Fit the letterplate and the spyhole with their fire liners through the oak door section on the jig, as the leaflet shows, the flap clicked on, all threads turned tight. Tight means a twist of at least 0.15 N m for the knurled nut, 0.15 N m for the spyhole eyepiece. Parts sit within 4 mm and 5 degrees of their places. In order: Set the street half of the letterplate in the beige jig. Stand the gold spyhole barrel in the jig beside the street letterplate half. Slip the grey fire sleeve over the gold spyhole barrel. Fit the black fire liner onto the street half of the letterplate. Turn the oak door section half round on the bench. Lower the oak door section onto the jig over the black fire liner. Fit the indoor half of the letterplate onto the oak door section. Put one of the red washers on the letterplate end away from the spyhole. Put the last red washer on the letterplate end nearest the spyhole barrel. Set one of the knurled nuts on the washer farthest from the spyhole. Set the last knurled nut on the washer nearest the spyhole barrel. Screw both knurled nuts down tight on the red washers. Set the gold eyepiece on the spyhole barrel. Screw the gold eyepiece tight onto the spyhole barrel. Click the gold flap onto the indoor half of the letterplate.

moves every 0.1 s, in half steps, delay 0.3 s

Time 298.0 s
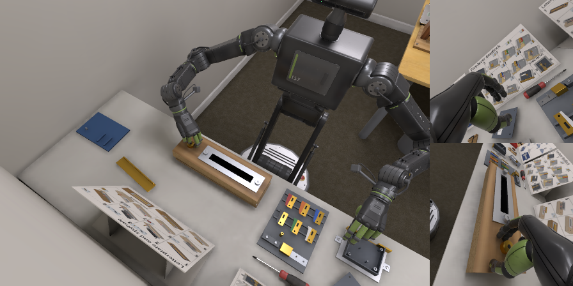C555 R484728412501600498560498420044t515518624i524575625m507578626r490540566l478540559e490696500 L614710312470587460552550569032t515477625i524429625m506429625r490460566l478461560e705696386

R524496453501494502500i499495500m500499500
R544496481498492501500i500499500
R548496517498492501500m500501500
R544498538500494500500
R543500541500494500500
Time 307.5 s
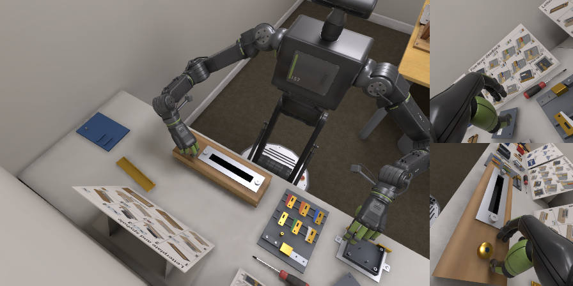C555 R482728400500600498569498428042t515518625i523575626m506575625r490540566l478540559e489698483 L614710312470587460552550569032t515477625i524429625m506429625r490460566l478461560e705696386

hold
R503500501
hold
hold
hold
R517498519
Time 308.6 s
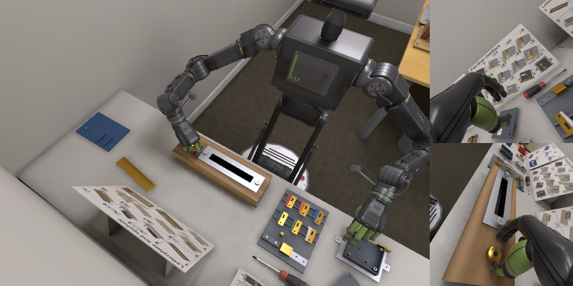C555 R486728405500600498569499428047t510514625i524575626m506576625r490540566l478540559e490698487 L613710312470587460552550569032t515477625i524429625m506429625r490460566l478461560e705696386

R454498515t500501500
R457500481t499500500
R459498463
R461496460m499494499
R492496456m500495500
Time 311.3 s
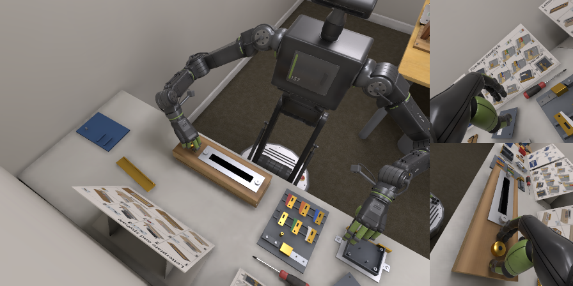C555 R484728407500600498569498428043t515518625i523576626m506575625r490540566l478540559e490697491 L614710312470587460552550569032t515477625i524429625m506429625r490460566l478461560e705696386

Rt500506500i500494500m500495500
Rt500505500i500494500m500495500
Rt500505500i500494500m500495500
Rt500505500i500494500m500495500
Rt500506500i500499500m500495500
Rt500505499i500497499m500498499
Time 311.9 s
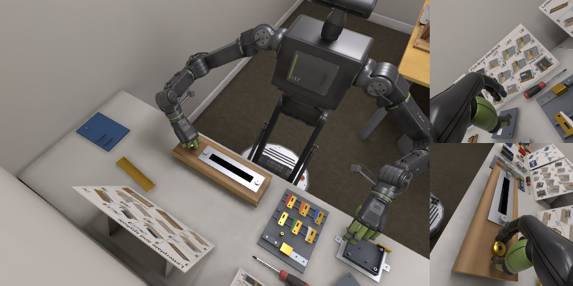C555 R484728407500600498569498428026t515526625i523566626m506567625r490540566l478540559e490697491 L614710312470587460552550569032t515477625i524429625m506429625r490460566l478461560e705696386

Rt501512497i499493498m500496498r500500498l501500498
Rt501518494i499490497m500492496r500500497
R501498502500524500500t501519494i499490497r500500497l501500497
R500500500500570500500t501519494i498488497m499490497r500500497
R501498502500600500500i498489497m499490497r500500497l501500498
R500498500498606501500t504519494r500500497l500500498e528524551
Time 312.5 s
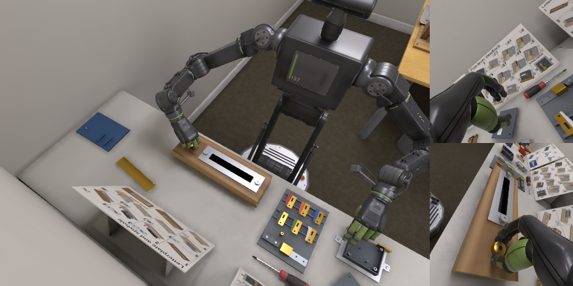C555 R484728407500600498567499426021t516529625i524564626m507565625r490540564l479540558e490697491 L614710312470587460552550569032t515477625i524429625m506429625r490460566l478461560e705696386

R497498499498608501500t506519494m499489496r500500497l500500498e540546522
R497496499498610501500
R496496500498592501500t511519494i498492497r500501497l500501498
R494494500498550501500
Rt513520494i498494498m500488495l500501498
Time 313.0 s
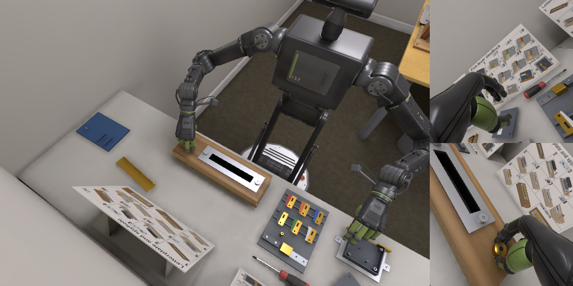C555 R484729407501600498483499401019t510529624i524561625m506566626r490540559l479540554e496703503 L614710312470587460552550569032t515477625i524429625m506429625r490460566l478461560e705696386

hold
Rt515520494r500501499l500501499
Rt509511498i498497499m500493498
Rt501501500i499500500m500499500r500500501l500500501
Rt500498500i500502500m500502500r500499501l500499501
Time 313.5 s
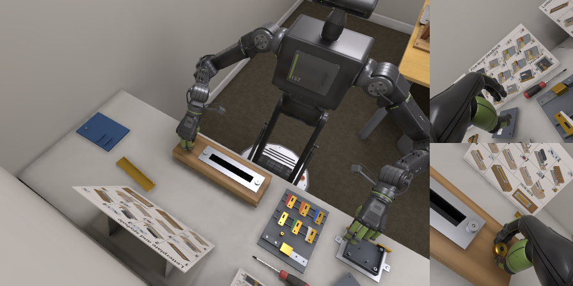C555 R485729407501600498454498411018t509530624i525559625m506566626r490541557l478541551e499708501 L614710312470587460552550569032t515477625i524429625m506429625r490460566l478461560e705696386

R493496503t500497500i500504500m499504500
Rt502492500i500511500m500509500r500500502l500500501
R499498503502500499500t504492500i499513500m500506500r500499503l500500503
Rt505495500r500500505l500500503
Rt504499500i499503500r500500504l500500503
Rr500500502l501498503
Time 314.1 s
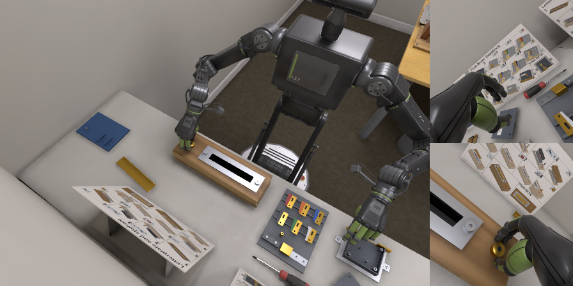C555 R483728407500600498453498412037t510521624i525571625m506574626r490540559l478541553e499708501 L614710312470587460552550569032t515477625i524429625m506429625r490460566l478461560e705696386

Rr500500503l501499503
Rt501500500l501499503
hold
R501488502r500500501
R499464503
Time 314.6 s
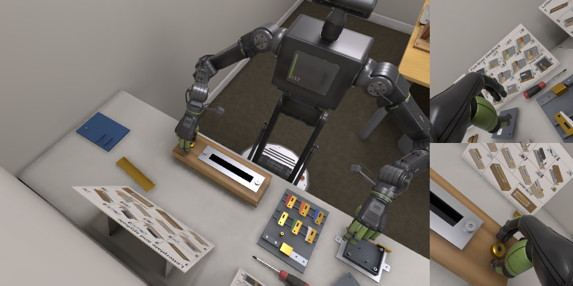C555 R484728407500600498453499412040t514520624i524574625m506574626r490540564l479539558e499707500 L614710312470587460552550569032t515477625i524429625m506429625r490460566l478461560e705696386

R483450496495502504500
R453454481489506511500
R427468470485510517500
R414484465484510520500
R408500462484510518500
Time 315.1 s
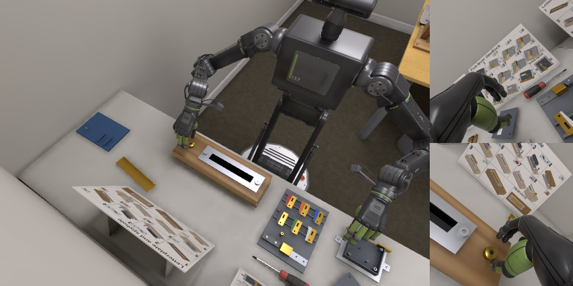C555 R481721406498600496452496412040t515519624i524574625m506574626r490540566l479539559e497706499 L614710312470587460552550569032t515477625i524429625m506429625r490460566l478461560e705696386

R406512461488510512500
R406522461492510506500
R408530461496510500500
R410538462500510496500
R415542464501510493500
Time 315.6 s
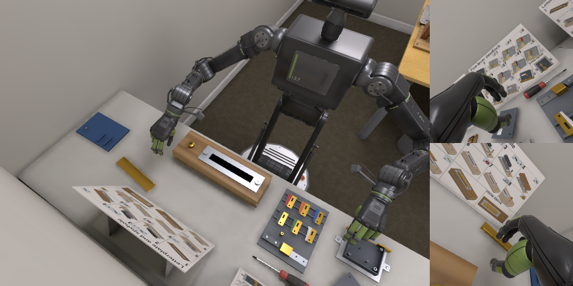C555 R456720395484598485446479419040t515519624i524574625m506574626r490540566l479539559e496705492 L614710312470587460552550569032t515477625i524429625m506429625r490460566l478461560e705696386

R429542471501508493500
R458542483
R482532492500502500500
R496516500
hold
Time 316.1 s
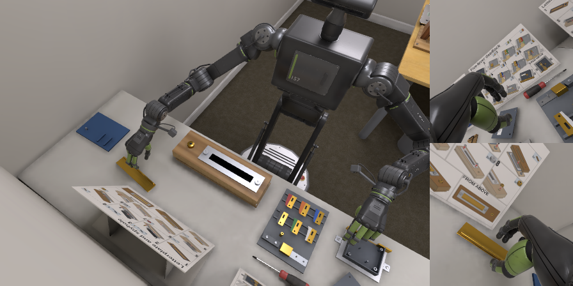C555 R434731386489598486438483424040t515519624i524574625m506574626r490540566l479539559e494703475 L614710312470587460552550569032t515477625i524429625m506429625r490460566l478461560e705696387

hold
hold
R495512498500504500500t500505500i500495500m500494499
R488524496500506500500
R488530498500506500500t500505500i500495500m500494500
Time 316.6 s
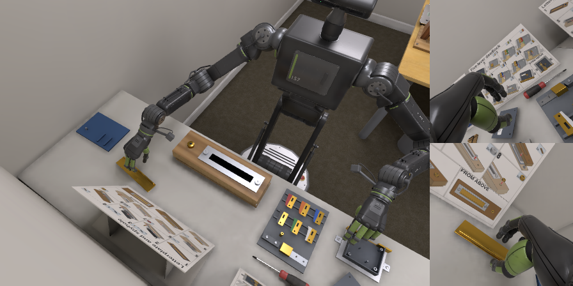C555 R433734385489598486437483424040t515519624i524574625m506574626r490540566l479539559e494703473 L614710312470587460552550569032t515477625i524429625m506429625r490460566l478461560e705696387

R491532499t500504500i500495500m500496500
R496530500t500504500
R500524500t500504499i499498499m500498499
R501512502t501514496i499494498m500493497r500501498l500500498
R502504504t500504500i499498500m500498500r499500500l500500499
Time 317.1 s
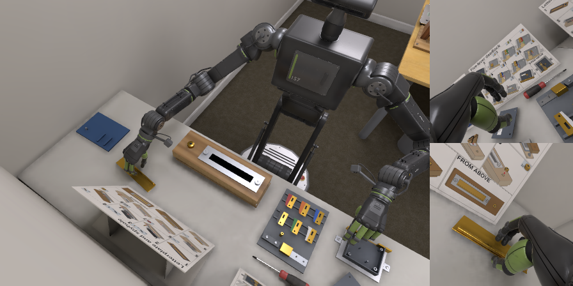C555 R430742384489599487435483426026t515526624i524567625m506566625r490540566l479539559e495704470 L614710312470587460552550569032t515477625i524429625m506429625r490460566l478461560e705696387

R502502504500502500500t501508498i499495499m500496499r500500498l500500498
Rt501506498i499494499r500500497l501500497
Rt500503499i500496499m500499499
Rt500498501i500498500m500501501r500500497l501501498
R502502504t500497501r500500497l500501498
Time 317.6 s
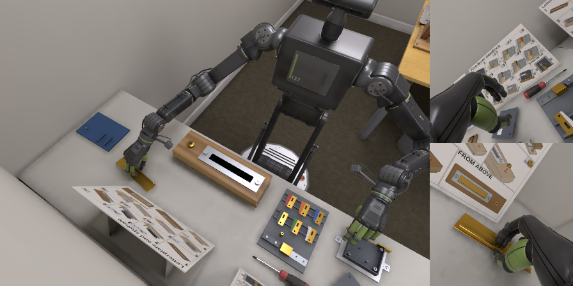C555 R430744384488598487434482427012t516536622i523564625m506561624r490540564l479539558e496704469 L614710312470587460552550569032t515477625i524429625m506429625r490460566l478461560e705696387

R504500505t500496501i500499500m500501501r500501498
Ri500501501m500502501r500501500l500500501
Rt499495501i500502501m500504501r500500506l500499506
Ri501503501
Rl500499503
Rt500504500i500495500m500495500
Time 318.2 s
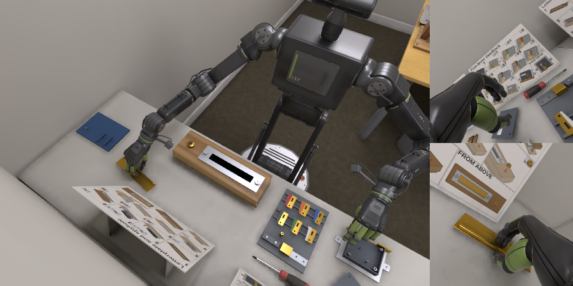C555 R430744384488598487434482427015t516533623i523563625m506562625r490541560l479540554e496705470 L614710312470587460552550569032t515477625i524429625m506429625r490460566l478461560e705696387

Rm500495500
Ri500494500m500495500
Rt500503500i500493499m500495500
Rt500503500i500492499m500495500
Ri500492499m500495500
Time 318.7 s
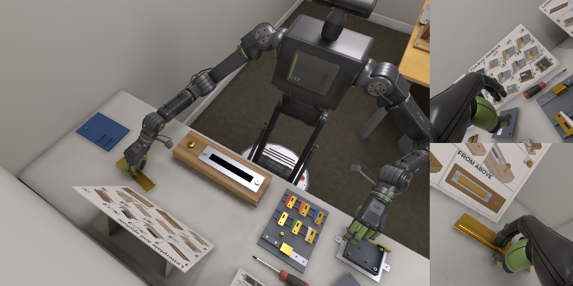C555 R430744384488598486434482427015t515532624i524562626m506562625r490541566l479539559e496705470 L614710312470587460552550569032t515477625i524429625m506429625r490460566l478461560e705696386

Rt500503500i499493499m500494499
Rt500503500i499495499m500494499 L501498502
Rt499500500i499498499m500498499
Rt501508497i499495498m500497498r500500499l500500499
Rt502517493i498491496m499493496r500500497l501500497
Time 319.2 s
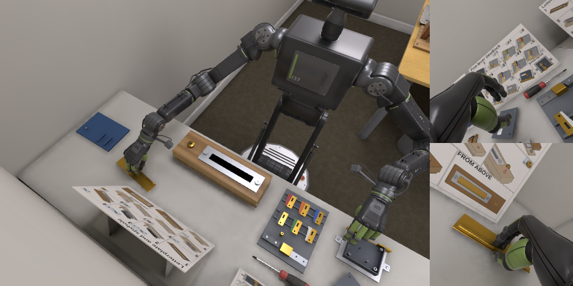C555 R430744384488598486434482427005t515535624i524554626m506556626r490541566l479539559e496704470 L614710312470587460552550569032t515477625i524429625m506429625r490460566l478461560e705696387

Rt503522491i497488495m499491495
R502502506t502520492r500500497l501501497
R502492504i497487495r500500497l501501497
R502478504m500491496
R501464502i497488495r499500497l500500498
R501460502
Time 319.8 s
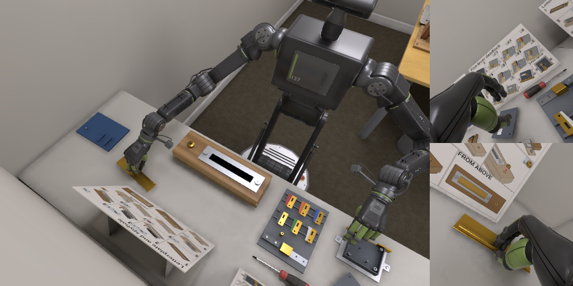C555 R430744384488598487434482427001t515538623i524553625m506554625r491540562l479539556e496705470 L614710312470587460552550569032t515477625i524429625m506429625r490460566l478461560e705696387

R501472502t503520492r500501497l500500498
hold
hold
Rr499501499l500501499
R503492501
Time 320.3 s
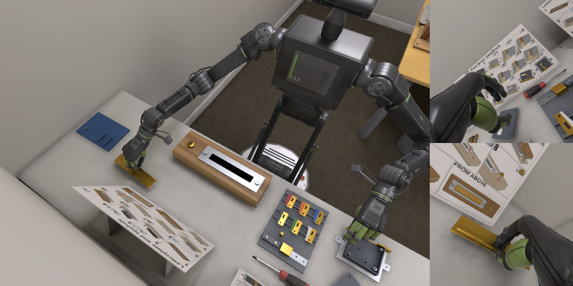C555 R430737385488598487434483427001t515538624i523552625m507554625r490541557l479540552e495703470 L614710312470587460552550569032t515477625i524429625m506429625r490460566l478461560e705696387

R505474502
R512454504r500501499l500501499
R542446502
R574448501
R591454501500498500500
R595456499
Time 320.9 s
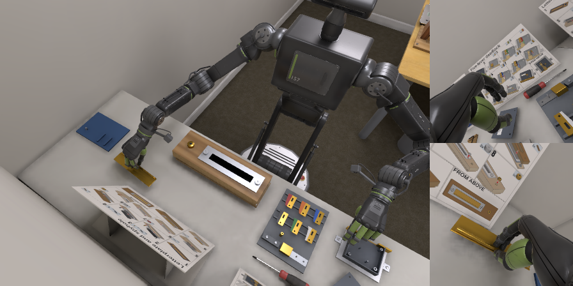C555 R431732385488598487434482427001t515538624i523552625m507554625r490542556l478541551e494702471 L614710312470587460552550569032t515477625i524429625m506429625r490460566l478461560e705696387

R598458500502498499500
R600460500502498499500
R600464500502498499500
R602470501502498499500
R604474500
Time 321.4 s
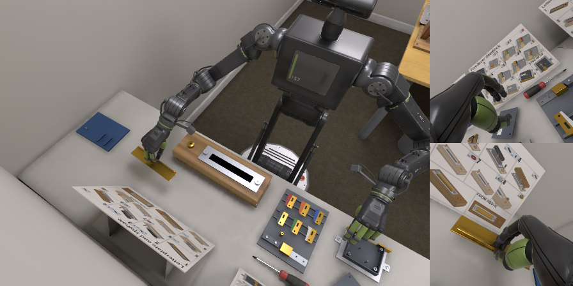C555 R455720384488598487435482426001t515538624i523552625m507554625r490543556l478542551e496706476 L614710312470587460552550569032t515477625i524429625m506429625r490460566l478461560e705696387

R604478500500498500500
R606484499500496500500
R604492500
R606498499501498497500
R607502501501498497500t504520492
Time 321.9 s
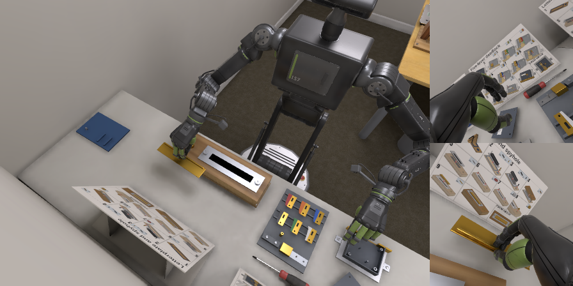C555 R482712384488598487436482425001t515538624i523552625m507554625r490543556l478542551e501711473 L614710312470587460552550569032t515477625i524429625m506429625r490460566l478461560e705696387

R605504502502498499500
R602508501e535516466
R593514500500498500500e534516473
R579522502500496500500
R546532502
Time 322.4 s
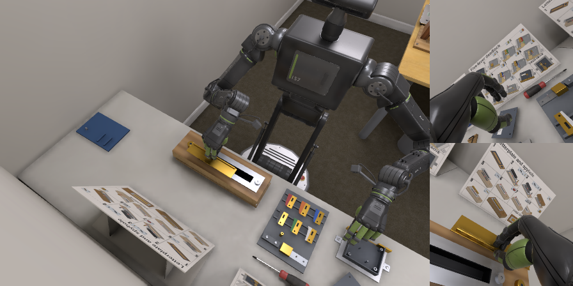C555 R510712384489599488438483423001t515538624i523552625m507554625r490543556l478542551e510716464 L614710312470587460552550569032t515477625i524429625m506429625r490460566l478461560e705696386

R516536502
R500524504
hold
R499498503
hold
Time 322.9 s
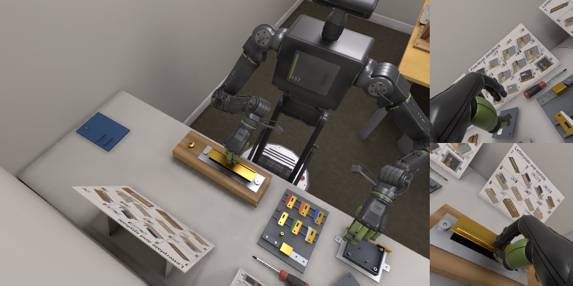C555 R527720383489599488439484422001t515538624i523552625m507554625r490543556l478542551e517720462 L614710312470587460552550569032t515477625i524429625m506429625r490460566l478461560e705696386

R501500502
R499512503502500499500
R498526505503500497500
R498530505503500497500
R500526504
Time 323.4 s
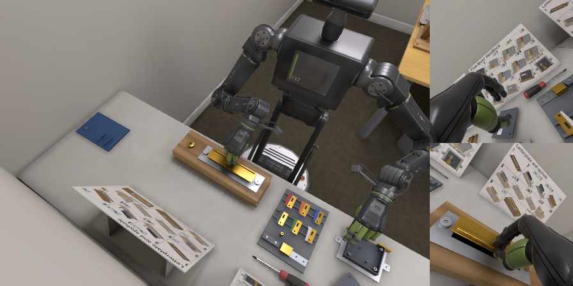C555 R527721383489599488439484422001t515538624i523552625m507554625r490543556l478542551e517721463 L614710312470587460552550569032t515477625i524429625m506429625r490460566l478461560e705696386

R501520502
R502520504502500499500t505522491i498490496
hold
Rt503521492m498491495
hold
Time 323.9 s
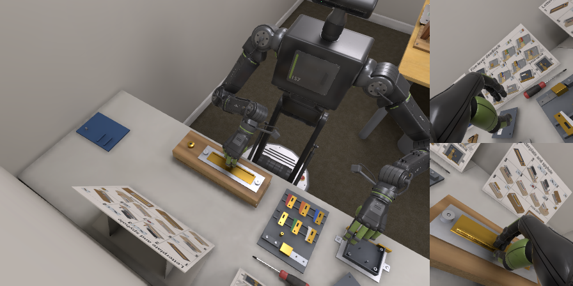C555 R527727384490599489439485422001t515537624i523552625m507553625r490543556l478542551e518722467 L614710312470587460552550569032t515477625i524429625m506429625r490460566l478461560e705696386

hold
R502510504508498499500
R504502505510496498500
hold
R502502504
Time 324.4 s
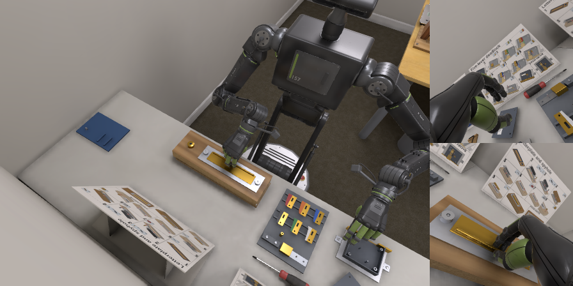C555 R527727384490599489439485423001t515537624i524552625m505554625r490543556l478542551e518722466 L614710312470587460552550569032t515477625i524429625m506429625r490460566l478461560e705696386

hold
hold
Ri497489495
hold
R500498504498498501500
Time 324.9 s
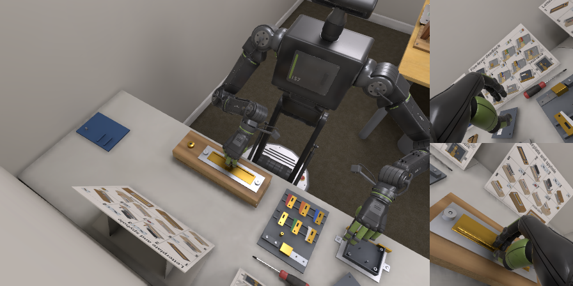C555 R527727384491599492440488421001t514537624i524552625m505554625r490543556l478542551e518722466 L614710312470587460552550569032t515477625i524429625m506429625r490460566l478461560e705696386

R500496504495498504500
R499496503493498505500
R499502503494498502500
R499506503
R499504503
hold
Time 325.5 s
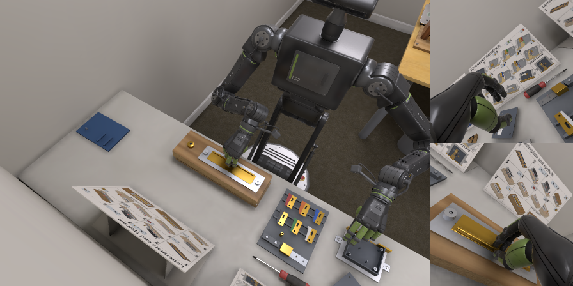C555 R527727384489599489441484421001t514537624i524552625m505554625r490543556l478542551e518722467 L614710312470587460552550569032t515477625i524429625m506429625r490460566l478461560e705696386

hold
R499510503
R499518503
R499524503
R499528503
R499528503504500500500
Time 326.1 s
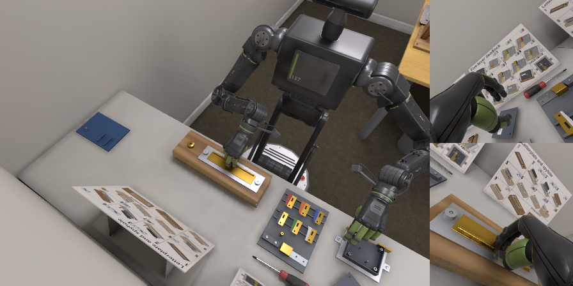C555 R527727384489598487441483421001t514537624i524552625m505553625r490543556l478542551e518723469 L614710312470587460552550569032t515477625i524429625m506429625r490460566l478461560e705696386

hold
hold
R499536503
R499542503
R499550503
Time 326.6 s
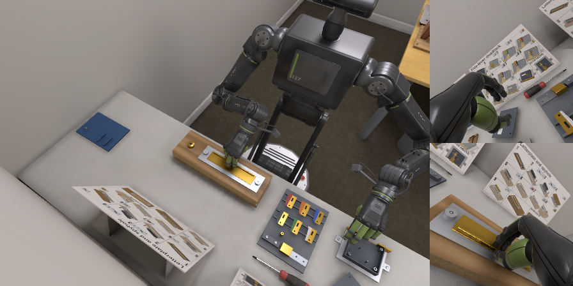C555 R527727384488598486441482421000t514537624i524552625m505553625r490543556l478542551e518723469 L614710312470587460552550569032t515477625i524429625m506429625r490460566l478461560e705696386

R498556501e500504520
hold
R496502495500500500500
hold
R496504495
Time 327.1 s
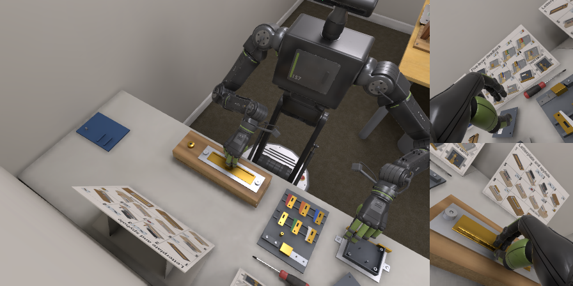C555 R528728384488598484441480422000t514538623i524553625m505554625r490543556l478542551e517723470 L615709313470586460552550569032t515477625i524429625m506429625r490460566l478461560e704696386

hold
hold
R497500497500500500500
R497496497
hold
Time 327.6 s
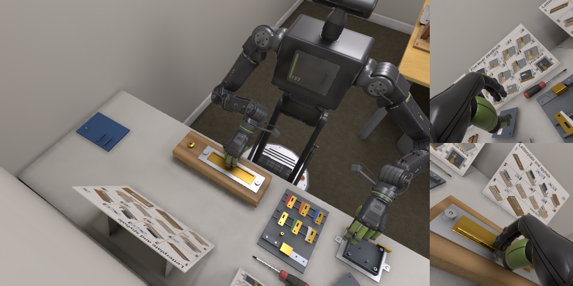C555 R527727384488598484441480422001t514537624i524552625m505553625r490543556l478542551e517723470 L614710312470587460552550569032t515477625i524429625m506429625r490460566l478461560e705696386

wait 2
Rt501511497i499495498m500496498
Rt500499500i500499500m500499500
Rt500498500i500502500m500502500
Rt500497500i500504500m500504500
Rt501492499i500515500m500512500r500499502l500499501
Rt502478499i501520500m500523500r500497503l501498505
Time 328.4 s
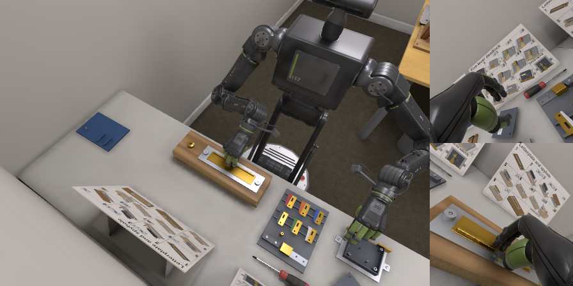C555 R527727384489598485441481421003t514535624i524552625m505553625r490543556l478542551e517723470 L614710312470587460552550569032t515477625i524429625m506429625r490460566l478461560e705696386

Rt502469499i500523501m501522501r500498506l500499504
Rt502470498i500519500m501518500r500499504l501498504
Rt501485499l501499504
Rt500503501r500500502l501500504
Rt501509502r500500502
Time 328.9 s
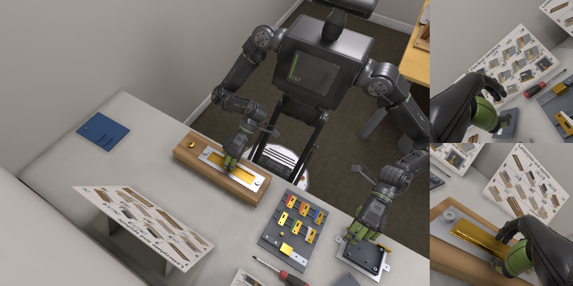C555 R527727383488598484441480422044t515515624i524573625m505575625r490540560l478540554e517723469 L614710312470587460552550569032t515477625i524429625m506429625r490460566l478461560e705696386

Rt499508501r500500502
Rr500500502l500500501
Rr500500502
R499486503
R499464503
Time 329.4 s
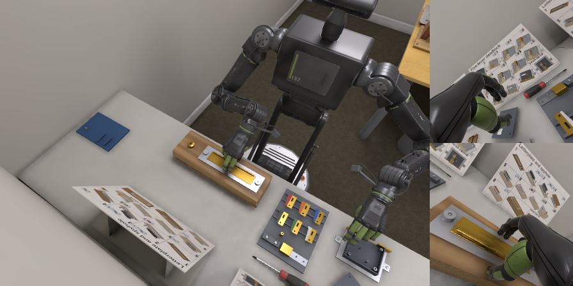C555 R527727383488598484441480421062t516507625i524584625m506584625r490540564l479539559e517723470 L614710312470587460552550569032t515477625i524429625m506429625r490460566l478461560e705696386

R490440508499496503500
R476420516498490505500
R463414526497484508500
R453416533493478509500
R443428539491474510500
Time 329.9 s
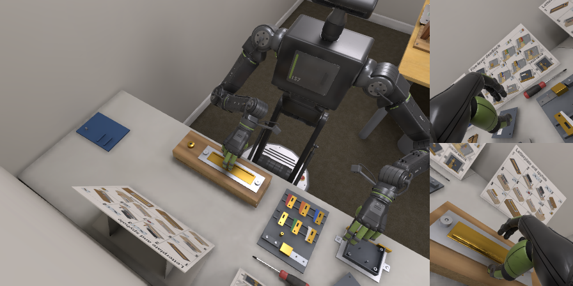C555 R526720384488598484442480421061t515509624i524584625m506584625r490540566l479539560e516721466 L614710312470587460552550569032t515477625i524429625m506429625r490460566l478461560e705696386

R436448544490472513500
R442470542492474512500
R452486535493478509500
R468496522493486505500
R485498511496494502500
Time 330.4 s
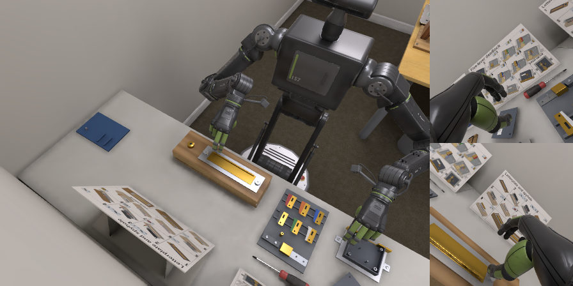C555 R513700392483595474463469413061t515509624i524584625m506584625r490540566l479539560e503713475 L614710312470587460552550569032t515477625i524429625m506429625r490460566l478461560e705696386

R495498504498498501500
hold
R501500502
hold
hold
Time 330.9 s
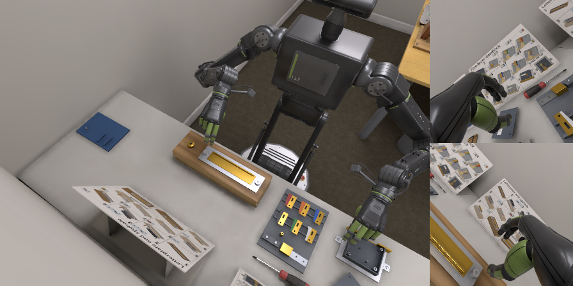C555 R506698397481593468475464410061t515509624i524584625m506584625r490540566l479539560e499709489 L614710312470587460552550569032t515477625i524429625m506429625r490460566l478461560e705696386

R501498502
hold
hold
hold
hold
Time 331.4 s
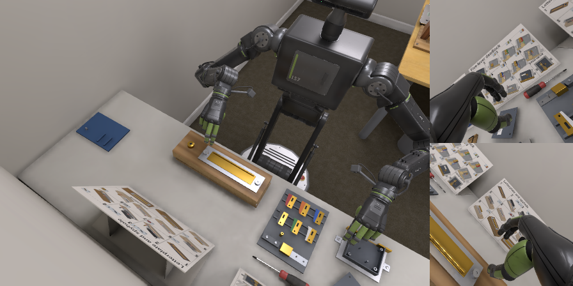C555 R506698396481593468475464410061t515509624i524584625m506584625r490540566l479539560e499710489 L614710312470587460552550569032t515477625i524429625m506429625r490460566l478461560e705696386

hold
hold
